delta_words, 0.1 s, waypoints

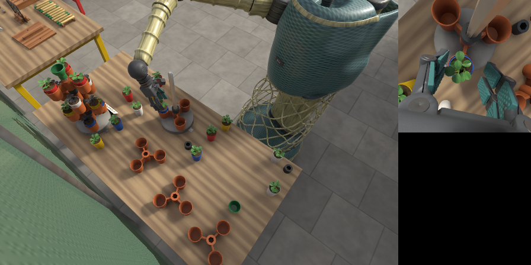R -202 973 753, 31 95 -6, -17 0 -98, 63. Base. Camera 1129, 0 86 50, 100 0 0

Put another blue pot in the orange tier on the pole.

R left 35 up 17 near 11 tipaway 1 cw 3 tipleft 6 B500500500
